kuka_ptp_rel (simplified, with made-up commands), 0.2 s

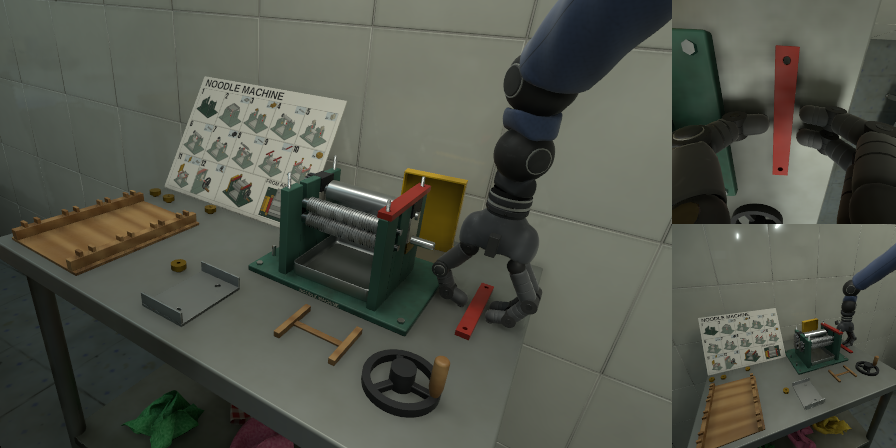R joints 73 68 -114 77 -49 3 -139, 626 -731 801, 0 2 -100, -50 -86 -2, 32, tips 0 -28 158, 15 26 159, -15 26 159. Torso joints 920. Camera 60 -482 1193, 91 -1 -42, 3 -100 8

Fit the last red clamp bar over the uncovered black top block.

PTP_REL {A1 -0.02, A2 -0.06, A3 -0.01, A4 -0.12, A5 0.00, A6 0.08, A7 -0.03}
GRIP(32.9)
SET_index({index_x 0.0, index_y -0.5, index_z 1.4})
